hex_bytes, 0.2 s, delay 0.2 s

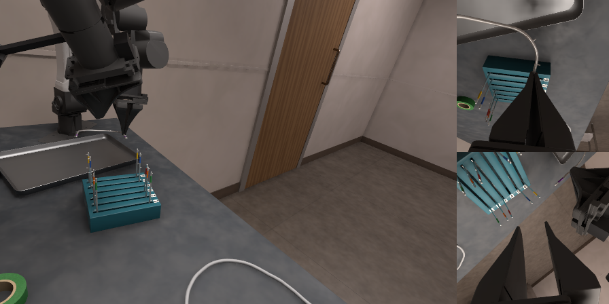R -197 164 441, 22 83 51, -35 -42 84, 27. L -204 268 595, 8 96 -27, 91 4 41, 1. Camera 1231, 8 42 90, 98 -20 0

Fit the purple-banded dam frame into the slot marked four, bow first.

75983B6F66CA7A4889A2461F8B473981E674866FFF
